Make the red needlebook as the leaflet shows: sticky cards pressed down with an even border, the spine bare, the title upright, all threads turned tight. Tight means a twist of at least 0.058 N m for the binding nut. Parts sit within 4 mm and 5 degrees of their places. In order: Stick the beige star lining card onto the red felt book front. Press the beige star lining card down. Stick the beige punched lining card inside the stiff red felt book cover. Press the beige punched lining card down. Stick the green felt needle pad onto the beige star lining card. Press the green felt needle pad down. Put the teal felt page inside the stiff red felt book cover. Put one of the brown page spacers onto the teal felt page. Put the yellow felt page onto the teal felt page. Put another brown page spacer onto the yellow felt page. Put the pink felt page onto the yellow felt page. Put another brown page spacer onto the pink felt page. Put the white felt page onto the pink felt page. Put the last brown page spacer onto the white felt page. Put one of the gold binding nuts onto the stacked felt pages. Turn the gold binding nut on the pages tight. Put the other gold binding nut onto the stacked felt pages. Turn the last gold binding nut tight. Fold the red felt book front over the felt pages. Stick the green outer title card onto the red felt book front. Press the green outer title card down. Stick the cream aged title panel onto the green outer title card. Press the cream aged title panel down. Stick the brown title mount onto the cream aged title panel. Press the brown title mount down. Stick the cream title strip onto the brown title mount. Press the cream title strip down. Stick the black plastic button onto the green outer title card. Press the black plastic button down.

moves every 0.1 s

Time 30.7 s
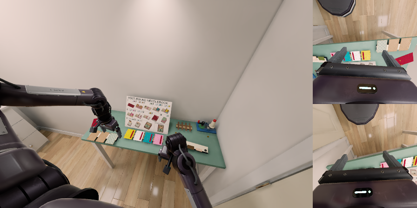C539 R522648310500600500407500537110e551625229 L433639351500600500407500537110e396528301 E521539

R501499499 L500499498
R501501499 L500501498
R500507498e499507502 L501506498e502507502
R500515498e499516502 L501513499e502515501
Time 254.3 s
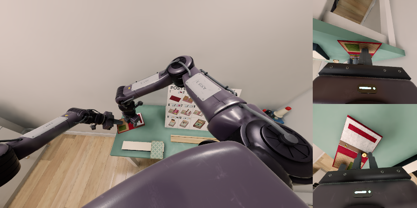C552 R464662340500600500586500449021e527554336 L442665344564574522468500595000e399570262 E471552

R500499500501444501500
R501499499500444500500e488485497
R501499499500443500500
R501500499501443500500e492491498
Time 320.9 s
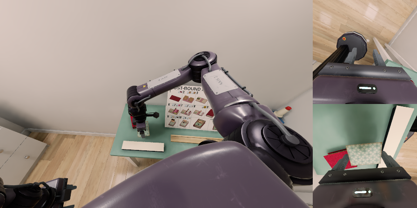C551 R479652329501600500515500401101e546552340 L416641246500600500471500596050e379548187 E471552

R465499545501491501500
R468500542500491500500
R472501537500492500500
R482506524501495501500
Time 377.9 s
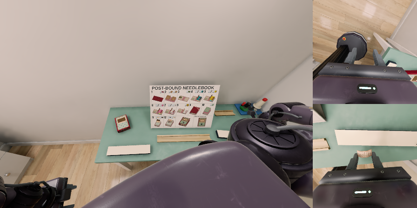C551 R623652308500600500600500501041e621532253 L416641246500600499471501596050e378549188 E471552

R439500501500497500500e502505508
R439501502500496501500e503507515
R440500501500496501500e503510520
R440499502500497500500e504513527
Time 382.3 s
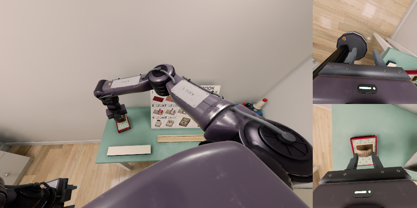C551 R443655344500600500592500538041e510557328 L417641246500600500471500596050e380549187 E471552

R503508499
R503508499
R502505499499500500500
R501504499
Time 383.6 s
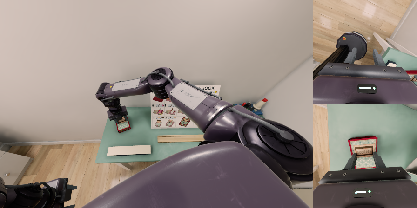C551 R443659344500600500592500539051e509560327 L417641246500600500471500596050e380549187 E471552

R498497506
R498497506
R499499505
R500499503
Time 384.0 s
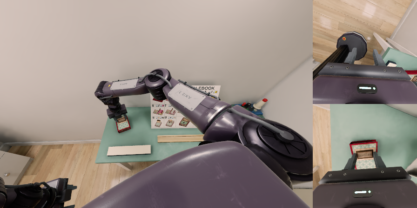C551 R442659347500600500592500538051e507560326 L417641246500600500471500596050e380549187 E471552

hold
hold
R502499499500500501460
R502499499500500501460
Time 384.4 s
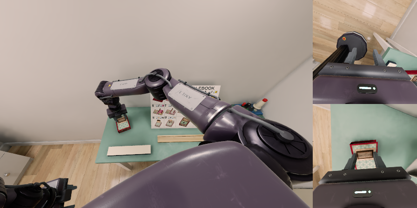C551 R442658347500600500592500539051e507560326 L417641246500600500471500596050e380549187 E471552

R502499500500500500460
hold
R502500499500500500472
hold
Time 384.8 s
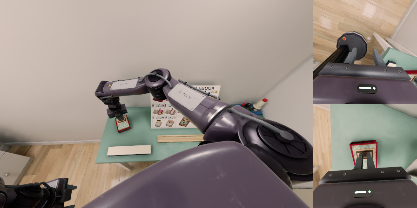C551 R442659347500600500592500539011e507560326 L417641246500600500471500596050e380549187 E471552

R502499499
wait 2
R502501499
R502503499
R501504499
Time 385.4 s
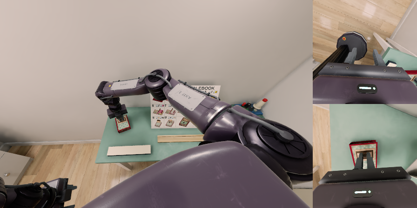C551 R442659347500600500592500539010e507560325 L417641246500600500471500596050e380549187 E471552

R501503499
hold
hold
hold
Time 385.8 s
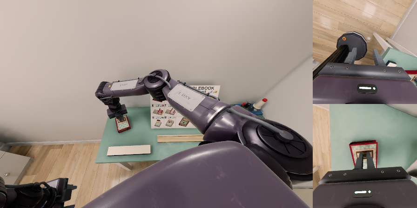C551 R442659347500600500592500539010e506561325 L416641246500600500471500596050e379549188 E471552

R502501499
R502497499
R504486498
R509477497500500500520
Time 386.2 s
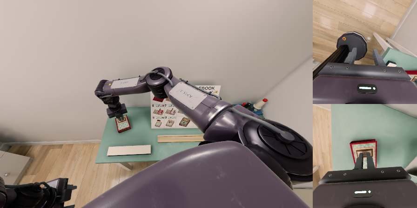C551 R443656346500600500592500539010e508559326 L417641246500600500471501596050e380549187 E471552

R526482491
R544493483e545489524
R554498480e549494523
R556499478e551497517
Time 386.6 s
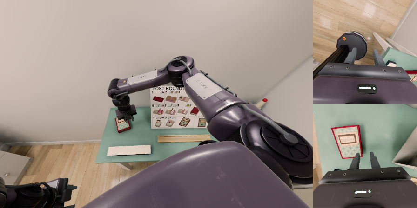C551 R462652339500600500592500538030e526554336 L417641246500600500471500596050e379548187 E471552

R556499477500499500500 Le500500501
R556499477
R557501476
R557499477
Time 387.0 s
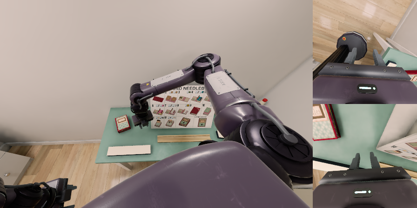C551 R486652329500600500592500539030e550554340 L416641246500600500471500596050e380549187 E471552

R557500477e549495497
R557500478
R556500478
R557500478
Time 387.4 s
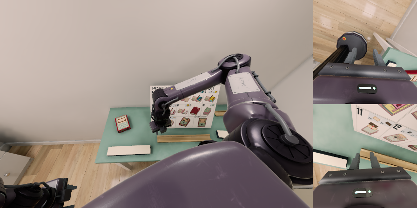C551 R508652320500600500592500539030e573552336 L416641246500600500471500596050e379549187 E471552

R557500478
R556500478
R557500479
R557500480
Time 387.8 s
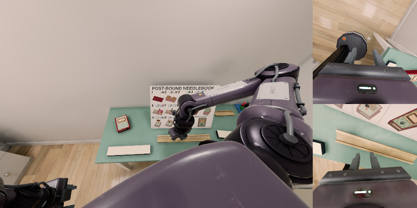C551 R536652309500600500592501539030e600552321 L416641246500600500471500596050e379549187 E471552

R556500482
R556500485
R558500490e538483418
R560500494e524477420
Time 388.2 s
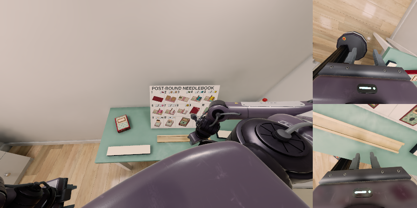C551 R557652304499600500592501539030e621548286 L416641246500600500471500596050e379549188 E471552

R561500498500499499500
R560500501
R561500503e498483452
R560500505e496487464
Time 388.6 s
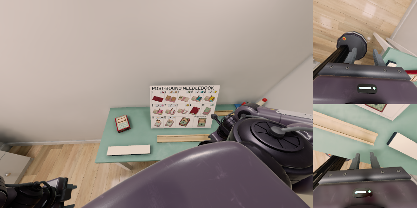C551 R588653304500600499592500540030e623538259 L416641246500600500471500596050e379549188 E471552

R560500505e496488474
R560500505e496492485
R560501504e498494491
R559501504e499496498
